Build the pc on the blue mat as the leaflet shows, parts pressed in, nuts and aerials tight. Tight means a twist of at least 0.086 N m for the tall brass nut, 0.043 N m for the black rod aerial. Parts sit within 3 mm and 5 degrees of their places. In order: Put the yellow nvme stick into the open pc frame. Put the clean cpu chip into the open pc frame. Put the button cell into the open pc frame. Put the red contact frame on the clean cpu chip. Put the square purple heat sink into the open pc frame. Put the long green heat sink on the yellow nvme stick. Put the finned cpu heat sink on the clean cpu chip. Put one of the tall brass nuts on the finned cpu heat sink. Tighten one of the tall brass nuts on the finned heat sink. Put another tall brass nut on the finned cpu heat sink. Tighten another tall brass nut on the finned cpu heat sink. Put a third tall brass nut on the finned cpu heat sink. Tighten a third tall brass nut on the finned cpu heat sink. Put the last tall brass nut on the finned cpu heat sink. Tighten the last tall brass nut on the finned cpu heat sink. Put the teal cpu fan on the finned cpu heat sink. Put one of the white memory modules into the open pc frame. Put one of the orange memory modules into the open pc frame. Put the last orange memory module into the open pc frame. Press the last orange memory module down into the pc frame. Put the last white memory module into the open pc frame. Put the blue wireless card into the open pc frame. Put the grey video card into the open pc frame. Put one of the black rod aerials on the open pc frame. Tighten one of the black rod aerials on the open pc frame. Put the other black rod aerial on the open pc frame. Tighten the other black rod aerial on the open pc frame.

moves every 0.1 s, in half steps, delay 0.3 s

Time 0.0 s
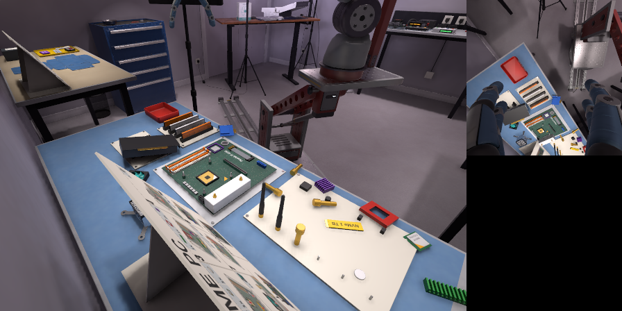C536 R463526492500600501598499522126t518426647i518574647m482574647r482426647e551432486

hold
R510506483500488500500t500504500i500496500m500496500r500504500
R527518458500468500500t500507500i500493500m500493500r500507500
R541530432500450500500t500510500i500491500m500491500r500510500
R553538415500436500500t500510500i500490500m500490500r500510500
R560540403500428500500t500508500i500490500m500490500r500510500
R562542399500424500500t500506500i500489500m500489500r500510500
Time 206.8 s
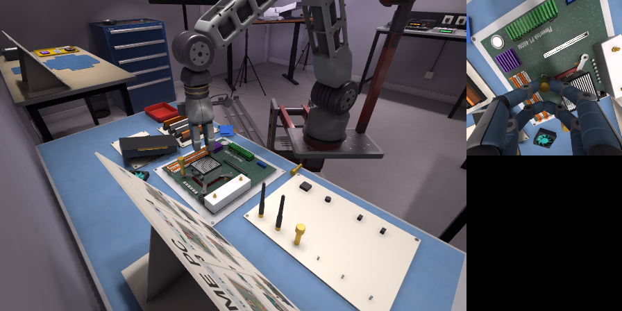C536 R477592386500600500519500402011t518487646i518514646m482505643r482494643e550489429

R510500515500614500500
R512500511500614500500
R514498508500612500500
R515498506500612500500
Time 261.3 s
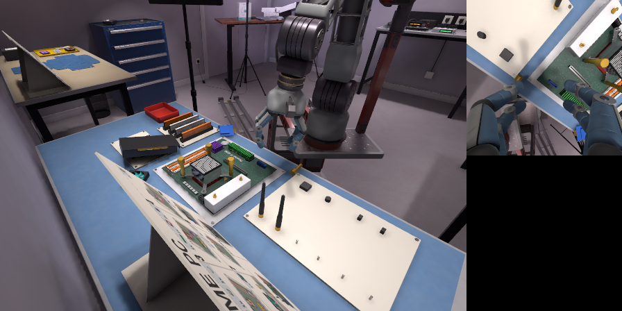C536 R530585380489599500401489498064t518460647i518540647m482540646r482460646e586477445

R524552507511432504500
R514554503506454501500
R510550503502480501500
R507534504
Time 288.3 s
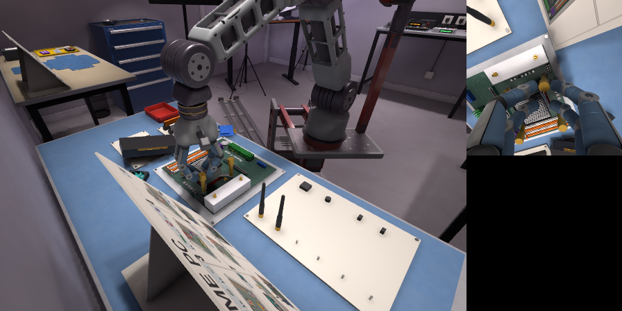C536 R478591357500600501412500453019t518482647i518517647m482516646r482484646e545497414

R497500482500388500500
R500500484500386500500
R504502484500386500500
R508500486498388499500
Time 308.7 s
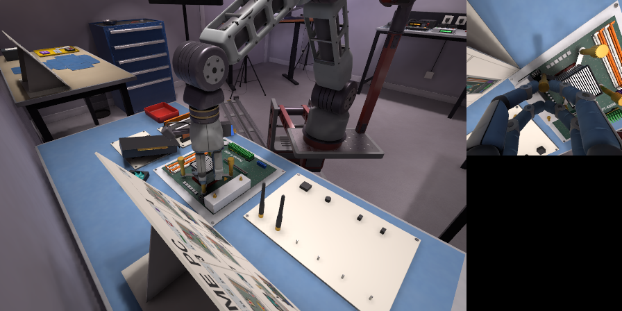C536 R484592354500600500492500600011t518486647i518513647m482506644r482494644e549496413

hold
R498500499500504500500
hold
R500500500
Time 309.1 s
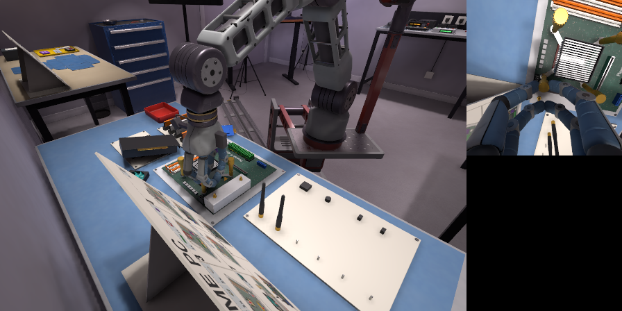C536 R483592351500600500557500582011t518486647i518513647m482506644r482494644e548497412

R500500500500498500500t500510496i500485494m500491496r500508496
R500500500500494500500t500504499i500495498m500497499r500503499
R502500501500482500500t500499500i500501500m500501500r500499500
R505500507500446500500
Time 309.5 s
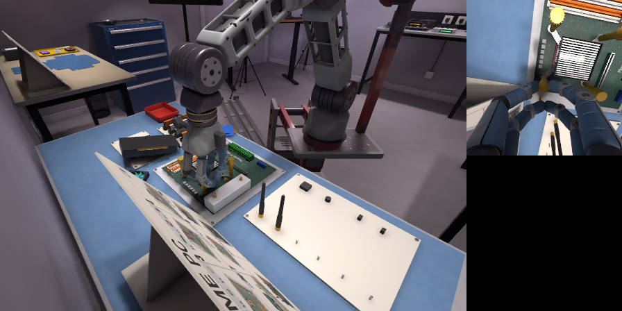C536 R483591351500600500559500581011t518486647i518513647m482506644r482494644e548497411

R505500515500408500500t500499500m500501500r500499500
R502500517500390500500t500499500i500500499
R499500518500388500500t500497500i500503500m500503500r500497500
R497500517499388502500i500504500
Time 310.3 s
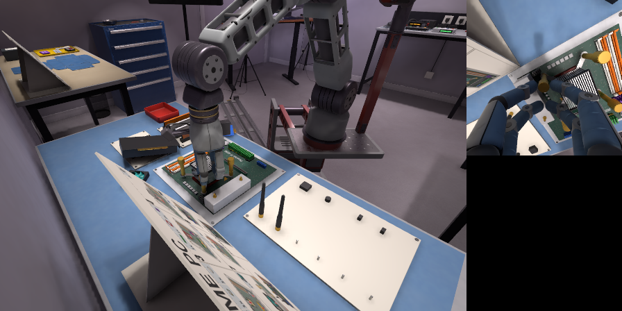C536 R484592355500600500463500593020t518482647i518518647m482509644r482491644e549495414

R484500504502388501500
R483500502502388501500
R482500499500386500500m500501500r500498500
R482500495500386500500m500501500
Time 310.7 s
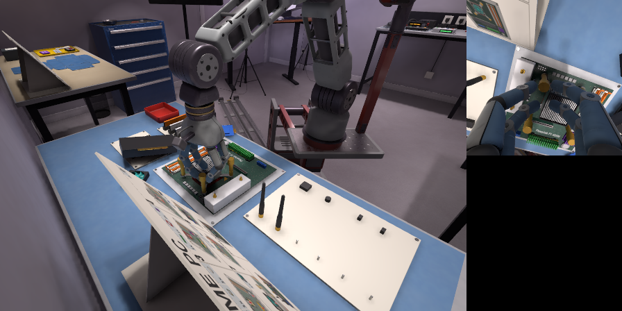C536 R481591358500600500406500534021t518482646i518519646m482516646r482485646e548496415

R484500491499388502500r500499500
R488500489500388500500
R490500485500386500500
R494500483500386500500
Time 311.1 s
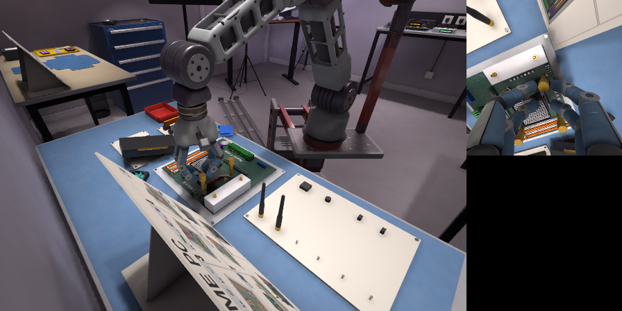C536 R477591357500600501412500453020t518482646i518518647m482517646r482483646e545497414

R498500483500386500500
R500502484500388500500
R503500483499388502500
R507498483499386502500
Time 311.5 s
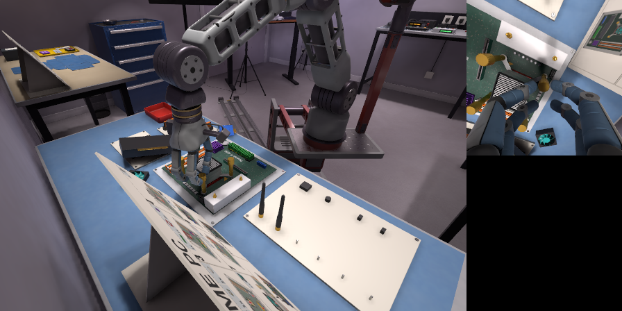C536 R475591354500600500476500403020t518482646i518518647m482517646r482482646e543499412

R511500485500386500500
R513502489500388500500
R516500493500388500500
R516498496500386500500
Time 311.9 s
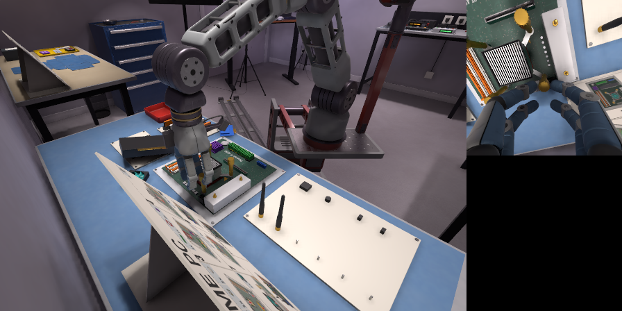C536 R476591351500600500556500417020t518482646i518518647m482517646r482482646e543500410

R517500498500386500500
R518500501499388502500
R516500504499396502500
R509500505500434500500
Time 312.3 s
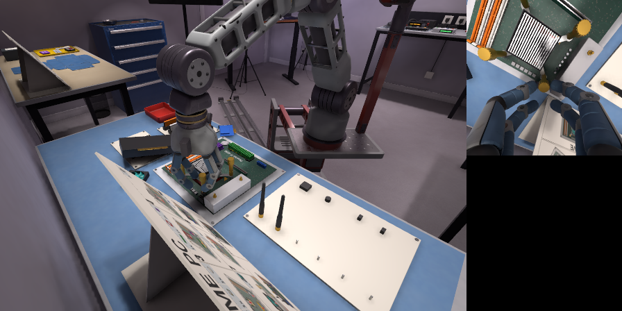C536 R479591349500600500599500486020t518482646i518518647m482517647r482482646e545500410

R503500502500474500500
hold
hold
R500500500500502500500t500501500i500498500m500498500r500501500
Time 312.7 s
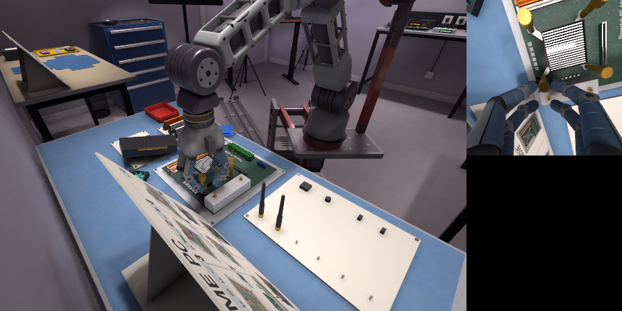C536 R482591350500600500585500552020t518482646i518518647m482517647r482482646e547498411

R500500500500504500500t500504500i500494500m500495500r500504500
R500500500500504500500
R500500500500504500500t500504500i500495500m500495500r500504500
R498500499500506500500t500501500i500497499m500499500r500501500
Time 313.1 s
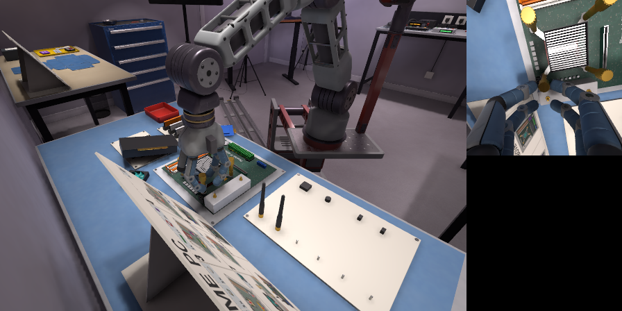C536 R482591350500600500584500554019t518482646i518518647m482517646r482482646e547498411

R498500499500510500500t500507497i500488495m500491496r500509496
R498500499500518500500t500514494i500478490m500482491r500518492
R495500497500532500500t500517492i500473486m500478488r500522489
R490500497501566498500m500484491
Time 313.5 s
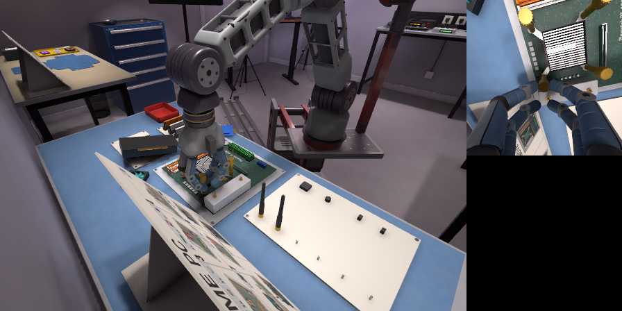C536 R482591350500600500586500551014t518485647i518515648m482512647r482486646e547498411

R485500498501596498500t501518492i500473486m500483491
R482500499500610500500
R482500503500614500500
R484500507500614500500
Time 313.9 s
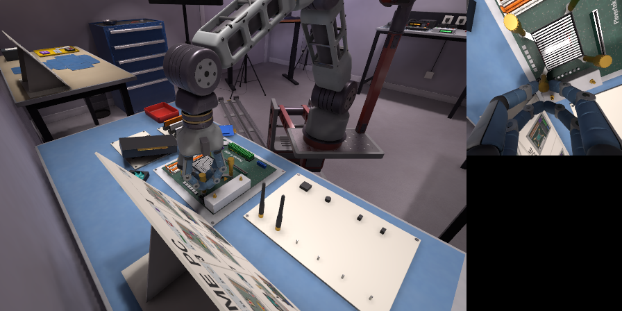C536 R481592349500600500597500525011t518486646i518513647m482505643r482494643e546499410

R485498510500614500500
R488498514500614500500
R491500516501614498500
R495500518501614498500
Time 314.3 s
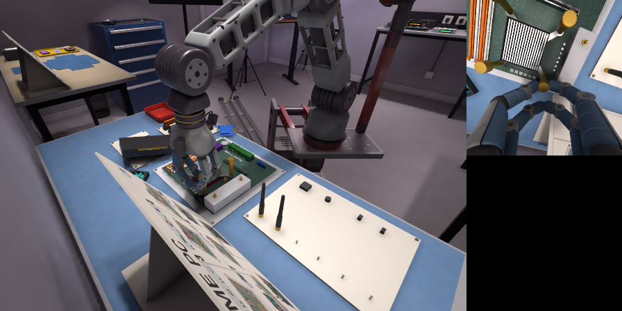C536 R477592350500600500584500446011t519486646i518513647m482505643r482494643e544500410

R499498518500614500500
R501498519500614500500
R506498517500612500500
R509498517500612500500
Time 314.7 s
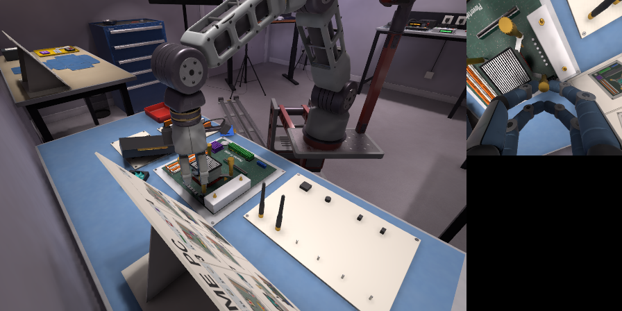C536 R475592353500600500516500401011t519486646i518513647m482505643r482494643e543500411

R513498514500614500500
R515498511499614497500
R517500507499614497500
R519498504500614500500
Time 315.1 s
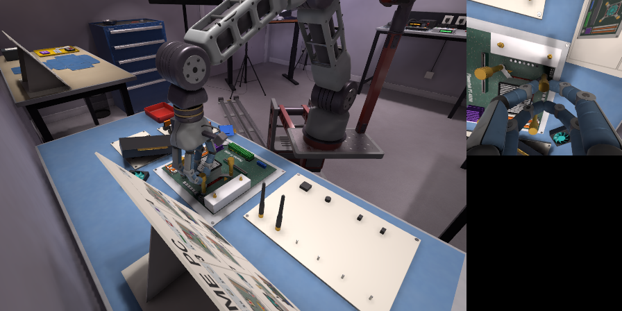C536 R476592356499600500437500422011t519486646i518513647m482505643r482494643e544498413

R518498501500614500500
R518498497500614500500
R516498493500614500500
R515498490500614500500
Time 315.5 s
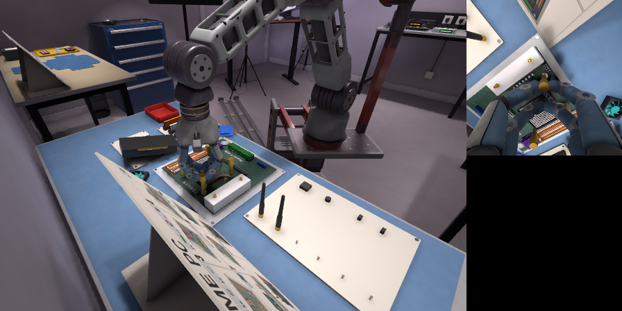C536 R480592358500600500400500495011t519486646i518513647m482505643r482494643e547496415

R512500486498614499500
R509500484498614499500
R504500484500610500500
R499500506500456500500
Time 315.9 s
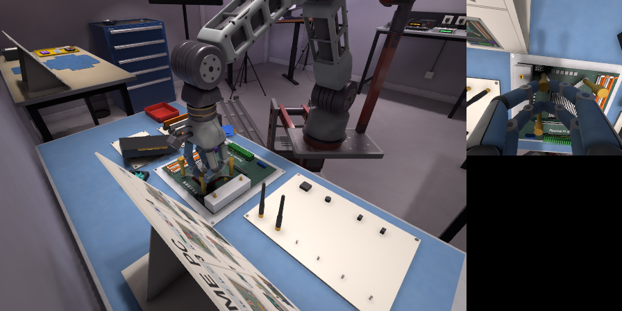C536 R483592357500600501430499571011t518486646i518513647m482505643r482494643e549495415

R495500513500412500500
R499500511
hold
Rt498517492i501473487
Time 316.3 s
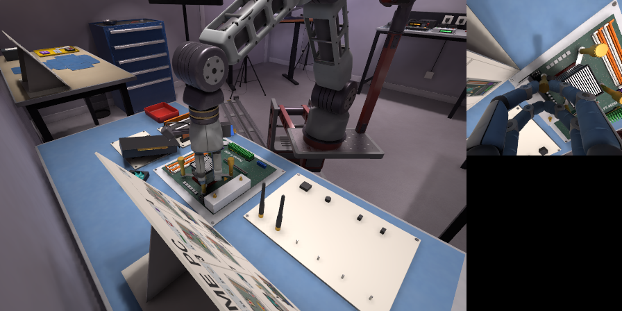C536 R484592355500600500474500597011t518486646i518513647m482505643r482494643e549496414

R501500498500510500500t498519490i502470484m500481489r500519489
R503500495501526498500t498520490i502469483m500480489r500520489
R505500496501528498500i502469483
R504500498500516500500i502469483
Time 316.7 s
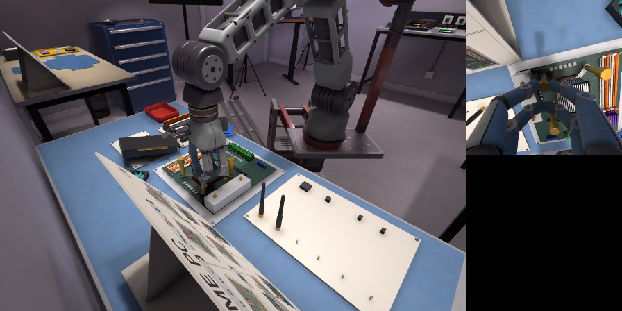C536 R483592356500600500448500585011t520486646i518513647m482505643r482494643e549495414

Ri502469483
Ri502469483m500480488
Ri502469483
R503500499500508500500i502469483
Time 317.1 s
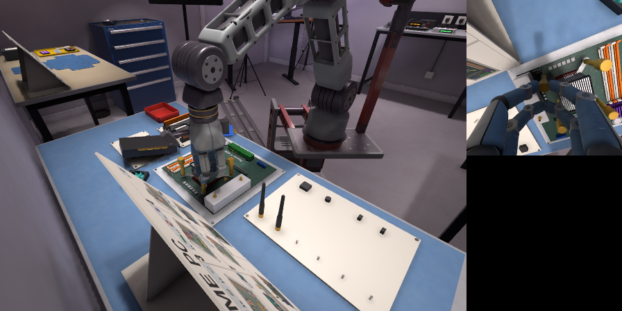C536 R484592355500600500461500592010t519487646i518513647m482504643r482494643e549496414

R504500498498524499500i502469483
R503500495498536499500i502469483
R504500493501542498500i502469483
R505500496501532498500i502469483
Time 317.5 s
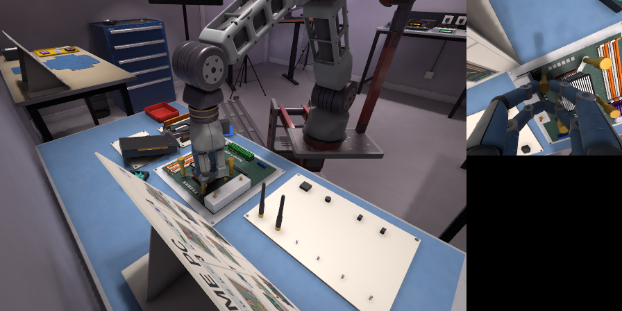C536 R484592355500600500466500594010t518487646i518513647m482504643r482494643e549496414

R504500498500516500500i502469483
R504500498500506500500i502469483
Ri502469483
R504500500i502469483
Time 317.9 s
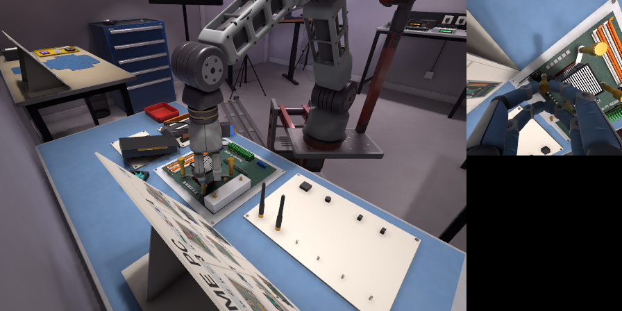C536 R484592354500600500489500599010t517487646i518513647m482504643r482494643e548496413

R500500500500500500500i502469483
Ri502469483
Ri502469483
Ri502469483
R500500500500500500500i502469483
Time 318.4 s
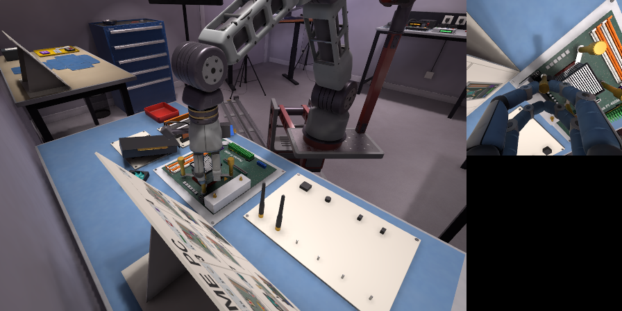C536 R484592354500600500490500599010t517487646i518513647m482504643r482494643e548496413

Ri502469483
hold
Rm500481488
Rt501514494i500478490m500487493r500513493
R503500499500502500500t500504498i500493497m500498498r500502498
R505498499500504500500t500499500i500501500m500503500r500497500
R504490500m500503500r500497500
R504480500m500503500r500497500
R500474500t500500499i500500499
R500474500t500497499i500502499m500503500r500497500
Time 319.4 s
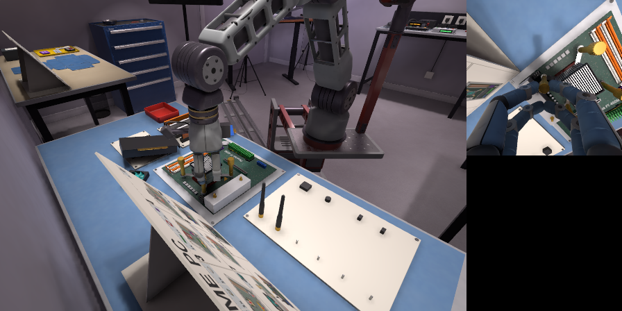C536 R484591354499600500490500600013t517486646i518515647m482506643r482492643e549496413

R500484500t500494500i500506500m500509502r500492502
Rt501495501m500511503r500491503
Rm500509503r500492503
Rm500506502r500495502
